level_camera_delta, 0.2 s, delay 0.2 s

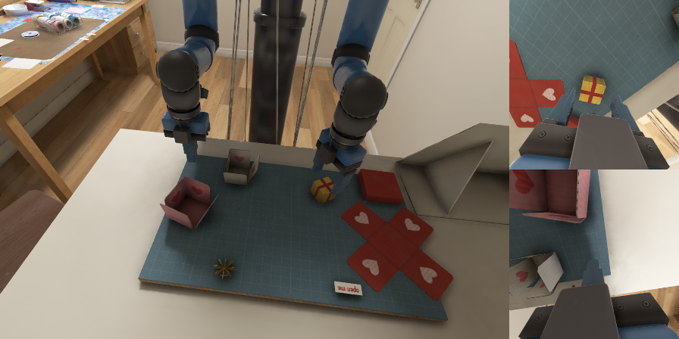R -131 458 466, 0 100 0, -99 0 10, 0. L 206 453 405, -1 100 1, -47 -1 88, 66. Base. Camera 537, 5 73 68, 100 -6 0

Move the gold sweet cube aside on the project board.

R499499500500500500501 L503501498499503498500 B500500500
